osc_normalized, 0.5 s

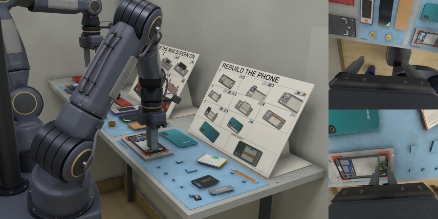R 407 -2 38, 0 0 -100, -6 -100 0, 20. L 355 346 241, 0 0 -100, 0 -100 0, 110. Base. Camera -146 -949 515, 51 80 -31, 85 -53 0

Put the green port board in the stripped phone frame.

[-0.011, -0.003, -0.036, 0.000, 0.002, 0.028, 0.70, 0.000, 0.000, 0.000, 0.000, 0.000, 0.000, -1.00, 0.000, 0.000, 0.000]
